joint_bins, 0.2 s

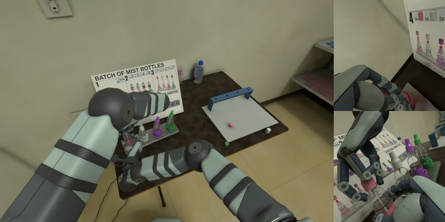R joints 70 -18 58 74 18 91 39, 497 183 55, 73 64 -24, 66 -75 0, 27, tips 13 19 104, 20 60 105, 6 59 105, -9 36 47. L joints 110 -18 18 64 71 -51 77, 521 174 94, 0 0 -100, 32 -95 0, 12, tips 13 -32 105, 21 -43 106, 5 -72 105, -8 -33 55. Torso joints 665. Base. Head 0 48. Camera 133 1 661, 67 0 -75, 0 -100 0

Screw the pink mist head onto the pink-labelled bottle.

128 128 128 128 128 128 128 39 128 128 128 128 128 128 128 128 128 128 128 128 128 128 128 128 128 128 128 22 128 127 128 128 130 128 128 128 128 128 128 128 128 128 128 128 128 128
